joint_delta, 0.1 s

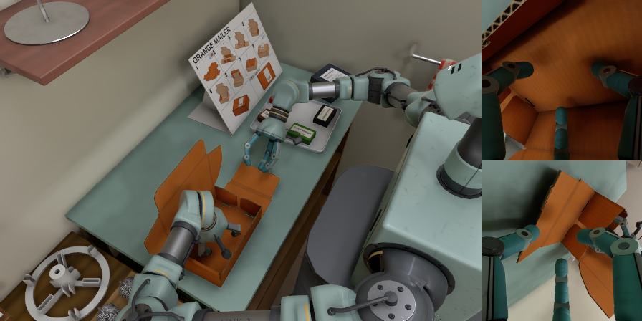R joints 42 54 -55 94 -89 75 86, 455 -189 64, -2 78 -63, -2 63 78, 49, tips 0 -39 148, 26 15 147, -26 15 147. L joints 73 33 -95 107 -126 76 145, 447 62 31, 2 -29 -96, -3 96 -29, 79, tips 0 48 147, 41 -23 147, -40 -24 147. Torso joints 407. Base. Camera 137 451 933, 33 -55 -76, -86 -51 -1

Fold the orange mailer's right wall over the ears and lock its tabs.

R520486501541485493566493t500512498i500500500m500500500 L469508511489512461486499t500498502i500500500m500500500 B500500500
